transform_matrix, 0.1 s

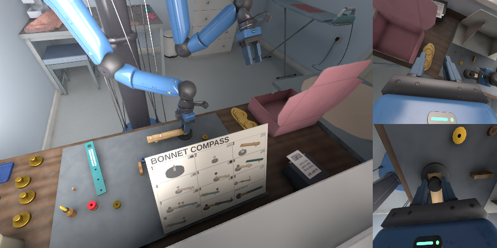R 418 92 65, 0 0 -100, 99 -13 0, 33. L 443 408 346, 61 0 -79, 0 -100 0, 45. Base. Camera 855 -206 689, -54 38 -75, 53 85 4
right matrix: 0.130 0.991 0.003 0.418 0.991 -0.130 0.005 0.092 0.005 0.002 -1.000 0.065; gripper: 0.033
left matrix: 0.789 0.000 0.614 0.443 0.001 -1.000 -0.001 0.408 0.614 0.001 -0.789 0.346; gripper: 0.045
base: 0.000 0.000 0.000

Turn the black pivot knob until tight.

right matrix: 0.325 0.946 0.003 0.418 0.946 -0.325 0.004 0.091 0.005 0.002 -1.000 0.059; gripper: 0.024
left matrix: 0.790 0.000 0.614 0.444 0.001 -1.000 -0.001 0.408 0.614 0.002 -0.790 0.346
